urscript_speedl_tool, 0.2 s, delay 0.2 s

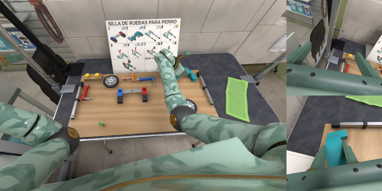R 242 504 494, 71 65 27, 36 0 -93, 40. L -455 247 289, -25 50 83, 97 5 25, 110. Base. Head -13 57. Camera 590, 0 84 54, 100 0 0

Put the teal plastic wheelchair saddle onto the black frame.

speedl(in_tool([0.055, -0.005, -0.048, 0.04, 0.05, 0.05]), a=5) # right
rq_move(187) # right
speedl(in_tool([0.000, 0.000, 0.000, 0.00, 0.00, 0.00]), a=5) # left
rq_move(0) # left
set_base([0.000, 0.000, 0.00])
set_head([0.00, 0.00])
